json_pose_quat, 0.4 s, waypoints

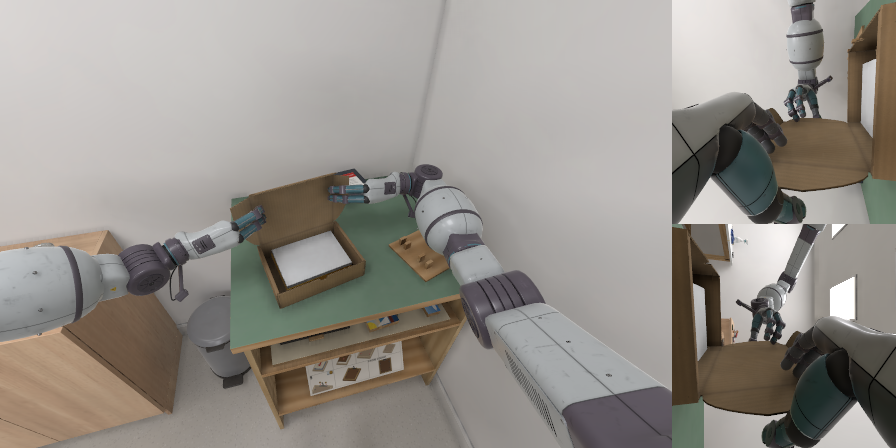R 828 -57 1034, 41 86 -29, -73 50 46, 77, tips 21 9 153, 30 106 154, 6 106 154. L 714 207 1037, 91 -30 -28, 15 88 -46, 76, tips 21 -10 153, 29 -106 154, 6 -106 154. Base. Head -3 42. Camera 126 -3 1547, 74 -4 -67, -5 -100 0
{"right": {"position": [0.828, -0.057, 1.034], "rotation": [0.408, -0.245, 0.766, 0.433], "gripper": 0.077, "thumb": [0.021, 0.009, 0.153], "index": [0.030, 0.106, 0.154], "middle": [0.006, 0.106, 0.154]}, "left": {"position": [0.714, 0.207, 1.037], "rotation": [0.550, -0.071, 0.798, -0.236], "gripper": 0.076, "thumb": [0.021, -0.010, 0.153], "index": [0.029, -0.106, 0.154], "middle": [0.006, -0.106, 0.154]}, "base": [0.000, 0.000, 0.000], "head": [-0.051, 0.732]}

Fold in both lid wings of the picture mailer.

{"right": {"position": [0.820, -0.047, 1.038], "rotation": [0.398, -0.184, 0.796, 0.418], "gripper": 0.076}, "left": {"position": [0.716, 0.194, 1.042], "rotation": [0.533, -0.140, 0.803, -0.227]}}
